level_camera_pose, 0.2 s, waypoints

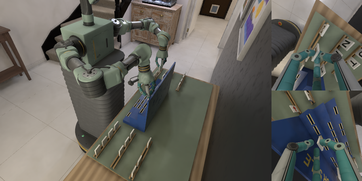R 94 582 619, 20 97 -13, -4 14 99, 20, tips 0 -18 146, 16 9 147, -15 8 146. L 241 703 1093, 5 100 -3, 85 -3 52, 2, tips 0 8 146, 11 -7 146, -6 -2 146. Base. Camera 804, 3 67 74, 100 -4 0
R523646405520597487496514599020t500500500i500500500m500500500 L560676523505600497585497552002t500500500i500500500m500500500 B500500500

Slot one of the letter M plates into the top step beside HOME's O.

R505655372513599492497508600019t500499500i499500500 L555659489505600498585497552000t500489493i483510489m515507490
